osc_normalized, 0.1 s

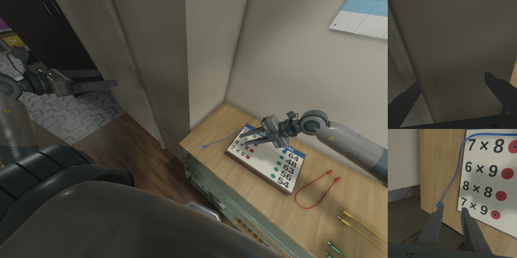R 528 -59 939, -1 62 -78, -28 -75 -59, 34. L 418 562 1174, 91 -22 -36, -22 -97 4, 128. Base. Camera 121 31 1470, 55 24 -80, 40 -92 0

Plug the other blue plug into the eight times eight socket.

[-0.025, 0.137, -0.021, -0.018, 0.185, -0.082, 0.47, 0.000, 0.002, -0.001, 0.000, 0.000, 0.000, -1.00, 0.000, 0.000, 0.000]
